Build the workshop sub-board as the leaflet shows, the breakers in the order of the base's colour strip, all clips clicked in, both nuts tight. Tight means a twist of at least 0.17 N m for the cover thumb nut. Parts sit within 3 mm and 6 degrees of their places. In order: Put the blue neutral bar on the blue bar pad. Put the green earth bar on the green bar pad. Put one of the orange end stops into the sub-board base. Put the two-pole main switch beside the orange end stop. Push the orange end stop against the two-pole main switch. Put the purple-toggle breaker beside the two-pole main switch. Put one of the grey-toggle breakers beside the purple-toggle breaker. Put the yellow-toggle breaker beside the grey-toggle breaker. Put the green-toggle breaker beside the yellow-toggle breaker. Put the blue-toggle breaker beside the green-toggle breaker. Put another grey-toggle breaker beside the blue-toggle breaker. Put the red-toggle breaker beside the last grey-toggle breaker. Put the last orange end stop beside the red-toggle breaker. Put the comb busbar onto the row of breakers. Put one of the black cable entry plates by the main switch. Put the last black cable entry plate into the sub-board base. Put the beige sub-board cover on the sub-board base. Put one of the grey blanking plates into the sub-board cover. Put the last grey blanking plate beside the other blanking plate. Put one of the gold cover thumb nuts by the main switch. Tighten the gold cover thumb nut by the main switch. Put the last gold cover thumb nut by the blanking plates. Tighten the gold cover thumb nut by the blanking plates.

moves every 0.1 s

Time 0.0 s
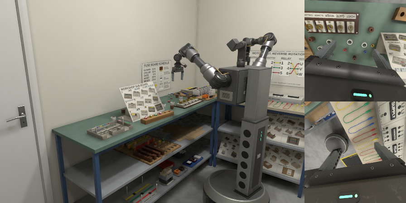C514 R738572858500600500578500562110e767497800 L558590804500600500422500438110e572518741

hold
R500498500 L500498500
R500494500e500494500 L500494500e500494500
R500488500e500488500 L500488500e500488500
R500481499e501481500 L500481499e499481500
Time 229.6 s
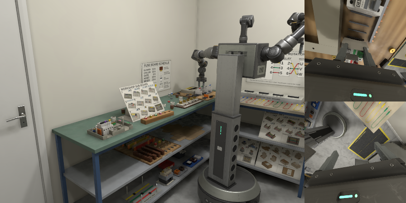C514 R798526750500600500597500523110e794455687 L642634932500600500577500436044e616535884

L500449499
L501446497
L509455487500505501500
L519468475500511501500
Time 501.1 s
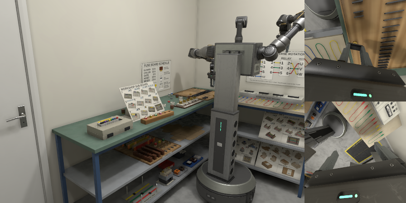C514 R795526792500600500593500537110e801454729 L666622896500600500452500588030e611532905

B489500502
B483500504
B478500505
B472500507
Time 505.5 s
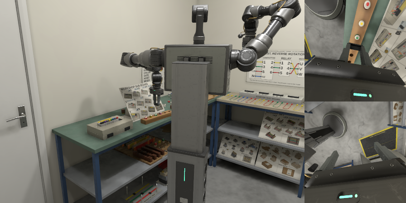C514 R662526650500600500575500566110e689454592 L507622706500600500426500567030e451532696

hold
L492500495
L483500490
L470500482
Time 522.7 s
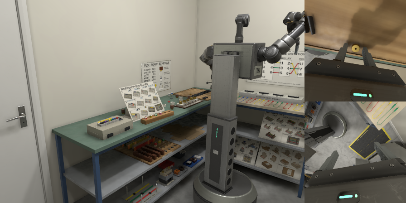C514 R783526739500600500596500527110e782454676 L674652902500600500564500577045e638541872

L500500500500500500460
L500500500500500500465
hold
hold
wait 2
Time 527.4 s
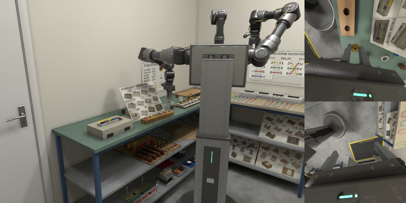C514 R693526711500600500565500576110e729454658 L532623744500600500443500582023e481524729

B434496549
B438497547
B442497543
B448497539
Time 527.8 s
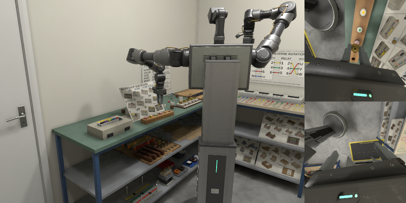C514 R676526697500600500554500584110e718454650 L511623707500600500432500574023e463524685

B454498534
B460498529
R502501502 L502500502 B467499523
B474499519
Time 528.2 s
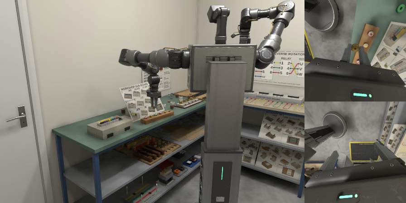C514 R666526686500600500546500589110e712454643 L501623680500600500426500567023e455524655

B481499513
R502501502 L501500502 B488499509
hold
hold
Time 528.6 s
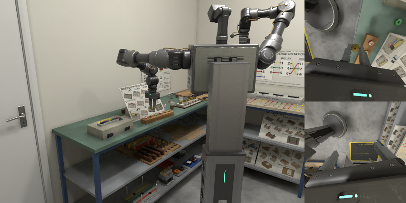C514 R664526682500600500544500590110e711454640 L499623673500600500424500565023e453524646

hold
hold
L500500500
hold
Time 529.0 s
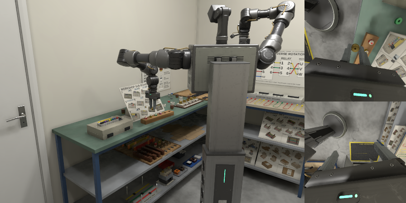C514 R664526683500600499544500590110e711454640 L499623674500600500424500565023e453524646

hold
hold
hold
hold
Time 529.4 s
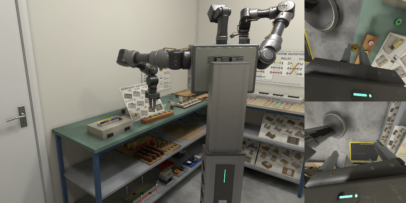C514 R663526683500600500543500590110e710454640 L499623673500600500424500565023e453524646

hold
L492500494
L482500488
L468500479
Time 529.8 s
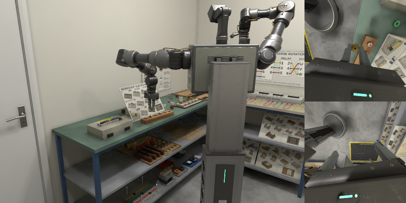C514 R664526683500600500543500590110e710454641 L496623671500600500424500565023e451525642

L458499473500499500500
L451500468
L450500468
L450500468
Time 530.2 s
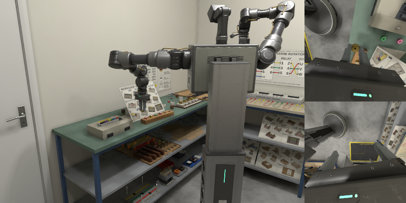C514 R663526683500600500543500590110e710454641 L478623660500600500424501564023e442526620

L451499469
L450499468500499501500
L451500468
L450500468500499500500e501506448
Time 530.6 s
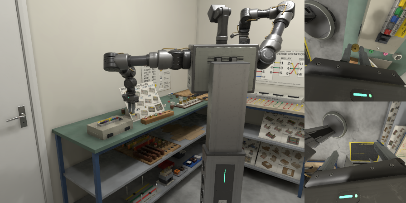C514 R663526683500600500543500590110e711454640 L461623649500600500423500564023e439528597

L450500469500499500500e503508453
L451500469e504503460
L451500468e504498468
L450500468500499501500
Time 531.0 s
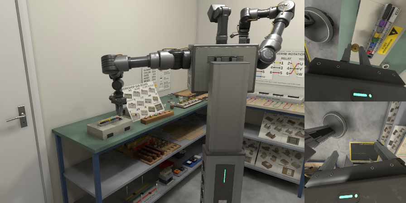C514 R663526683500600500543500590110e711454641 L438623635501600500422501563023e440529581

L451500469
L450499469
L451499469
L453500470e502499493
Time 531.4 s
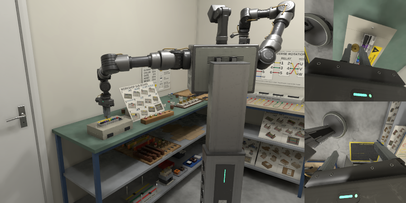C514 R663526683500600500543500590110e710454640 L421623625500600500422500563023e442527574

L458500474500499500500e500501499
L469500481
L480499488
L491499495
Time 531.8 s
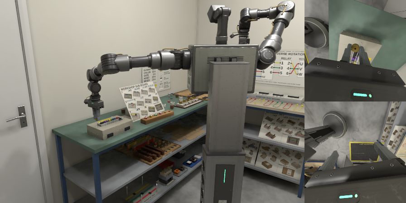C514 R663526683500600500543500590110e710454640 L405623615501600500421500562023e442527573

hold
hold
L501500500
hold
hold
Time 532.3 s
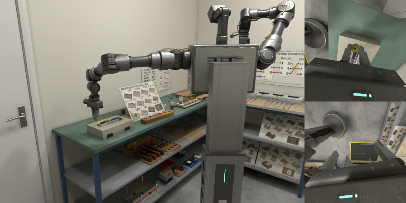C514 R663526683500600500543500590110e710454640 L405623614500600500421500562023e441527574

hold
hold
hold
L500500499
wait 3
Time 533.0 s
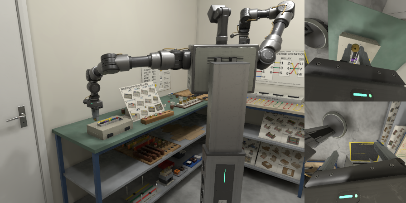C514 R663526683500600500543500590110e710454640 L405623614500600500421500562023e441527574

L499503506500501500500
L498507512
L496514519500502500500
L495518521500503501500
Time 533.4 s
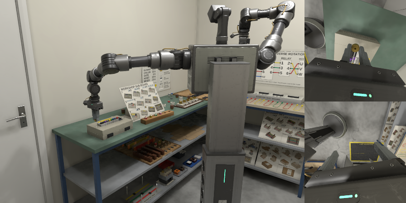C514 R663526683500600500543500590110e710454640 L404627619501600500423500563023e440528579

L497518515
L499514506
L500507499
hold
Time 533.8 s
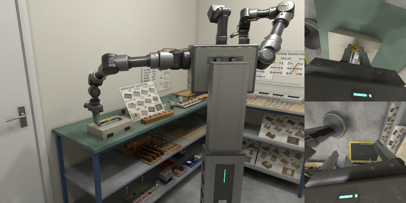C514 R663526683500600500543500590110e710454640 L403632622500600500424500565023e440529585

hold
hold
hold
hold
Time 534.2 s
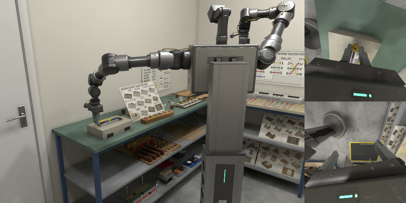C514 R663526683500600500543500590110e710454640 L403632622500600500424500565023e440529585

hold
L499504499
L498508498
L498510498
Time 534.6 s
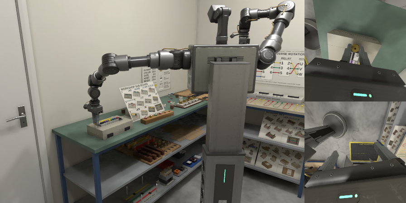C514 R663526683500600500543500590110e710454640 L402634621500600500424500565023e439529586

L499509499
L500508499
L500507500
hold
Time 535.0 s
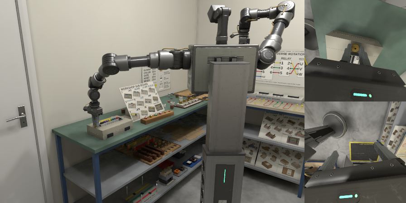C514 R663526683500600500543500590110e710454640 L402636621500600500424500564023e439529588

L500503501
hold
hold
L500502501500512499500e499496505
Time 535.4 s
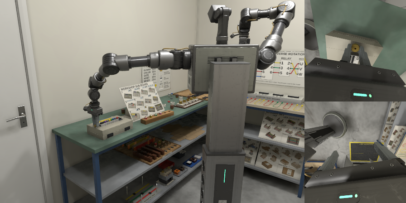C514 R664526683500600500543500590110e710454641 L402636621500600500424500564023e439529588

L500501501500526499500
L500501501500542500500
L500501501500553500500
L500501501500559500500
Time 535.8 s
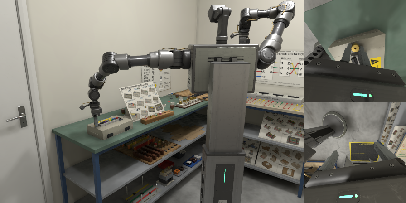C514 R664526683500600500543500590110e710454641 L402636621500600500473500596023e439527589

L500501501500560500500
L500501502500561500500
L500501502500560500500
L500501502500561500500
